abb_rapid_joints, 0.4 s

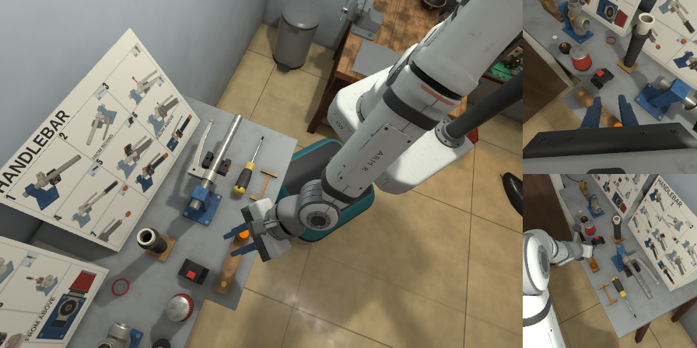R joints -19 29 122 -110 22 -53, 619 108 122, 64 -16 -75, -11 -99 12, 29. Torso joints 497. Camera 685 174 745, -30 -26 -92, -85 52 13
MoveAbsJ [-19.0,29.4,122.0,-109.6,22.4,-53.2], vmax, fine, tool0;
g_MoveTo 28.5;
Set_torso [496.9];

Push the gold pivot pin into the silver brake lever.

MoveAbsJ [-29.8,42.0,114.8,-110.7,43.2,-29.0], vmax, fine, tool0;
